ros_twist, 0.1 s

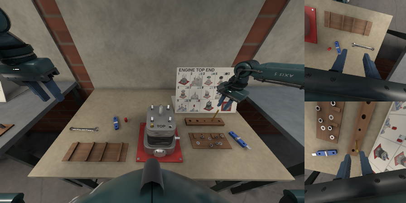R 505 -376 151, 1 -1 -100, 87 49 1, 23. L 377 332 315, -1 -1 -100, 3 100 -1, 40. Base. Head 0 41. Camera 113 0 527, 75 0 -66, 0 -100 0

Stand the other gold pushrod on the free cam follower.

right_twist: {linear: {x: 0.011, y: 0.015, z: -0.035}, angular: {x: -0.01, y: 0.05, z: -0.02}}
right_gripper: {position: 0.023}
left_twist: {linear: {x: 0.000, y: 0.000, z: 0.000}, angular: {x: 0.00, y: 0.00, z: 0.00}}
left_gripper: {position: 0.040}
cmd_vel: {linear: {x: 0.000, y: 0.000}, angular: {z: 0.00}}
head: {pan: 0.00, tilt: 0.00}
